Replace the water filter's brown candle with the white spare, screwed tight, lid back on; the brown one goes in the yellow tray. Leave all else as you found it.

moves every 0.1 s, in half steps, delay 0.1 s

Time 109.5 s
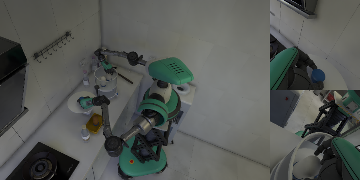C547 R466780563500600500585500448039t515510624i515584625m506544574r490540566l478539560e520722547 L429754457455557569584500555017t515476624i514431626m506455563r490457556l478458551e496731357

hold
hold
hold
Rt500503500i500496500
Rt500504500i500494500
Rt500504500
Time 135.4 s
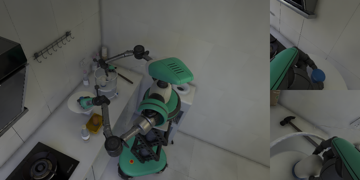C547 R466782563500600500553500585028t506518623i519578626m507545563r490543556l478542551e532714563 L429754457455557569584500555017t514476624i515431625m506455563r490457556l478458551e496731357

Rt506491501i497510500m500499506
Rt506494501i497506500m500500506r500498507l501498506
Rt504500501i497500500m500500506r500500504l500499503
R502492501500496500500i498497499m500500506r500500504e502488501 L504498512500502500500
R500478500500490500500i499496500r500500502l500500502 L512498532500506500500
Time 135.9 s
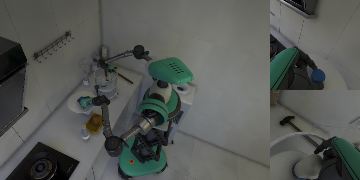C547 R466782563500600500554500584041t513509624i516587626m507544570r490541562l478540556e532714563 L429754457455557569584500555017t514476624i515431625m506455563r490457556l478458550e496731357

R499462502502482501500r500500502 L518498556500510500500
R502450501502476501500i500499500r500500502 L524500573500514500500
R507442498504468506500l500500502 L528500587502516501500
R517440494512460515500t501500500r500499501 L530500592502518501500
R525444494515456523500r500499501l501500501 L533498595502518501500t503482495i503517495
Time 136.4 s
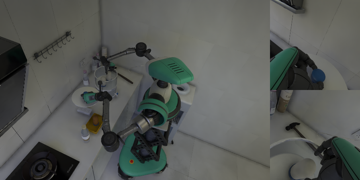C547 R466772563498600502537499593038t514510625i515583625m507544574r490541565l478540558e537707566 L435754473462557573589500546017t514476624i515431625m506455563r490457556l478458550e490734366

R528448500517456530500l501499501e580474544 L533496595502518501500e468504565
R529454526515466535500 L533498597502520501500
R530466564510484542500 L531498596502520501500
R528478593504498548500 L533498597500518500500
R526486610501508549500 L533498597500518500500
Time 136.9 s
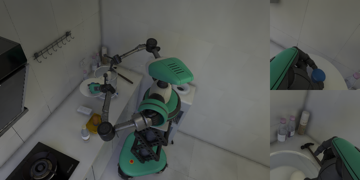C547 R472759569467594511508491599038t515510625i515583625m507544574r490540566l479539560e560704579 L444754499476556579596500529017t515476624i515431625m506455563r490457556l478458550e482736384

R525488611499512549500 L531498596502518501500
R524490609497512548500 L529498596502518501500
R521490595498510542500 L531498595502518501500
R517492576498508533500 L531500595502518501500
R511494551500506523500 L531500595502518501500
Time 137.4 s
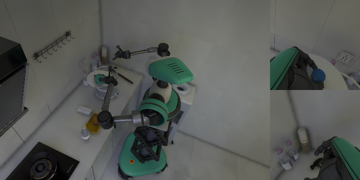C547 R477755595434574514518497598038t515510625i515583625m507544574r490540566l479539560e588716584 L452754523488556582599500515017t515476624i515431625m506455563r490457556l478458550e479737405

R506498524 L529498596502518501500
L526504586502518501500
L520514567502514501500
L513522541500508500500
L506524517
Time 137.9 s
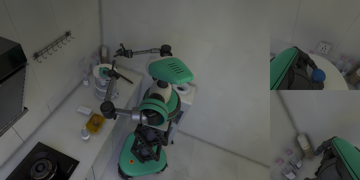C547 R478754604425564516521500598038t515510625i515583625m507544574r490540566l479539560e593719583 L461755550502555584600501497017t515476624i515431625m506455563r490457556l478458550e482737424

L501516503
L499506497
L501502498
hold
hold
